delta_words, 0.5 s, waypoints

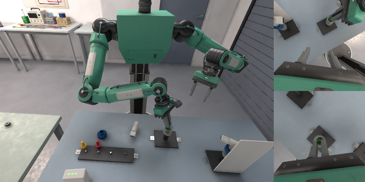R 170 547 431, 30 92 -26, -65 0 -76, 11. L 323 444 527, -23 94 -26, -75 0 66, 60. Camera 676, 1 62 79, 100 -2 0

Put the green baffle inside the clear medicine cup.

R down 3 cw 1 open 17 L right 0
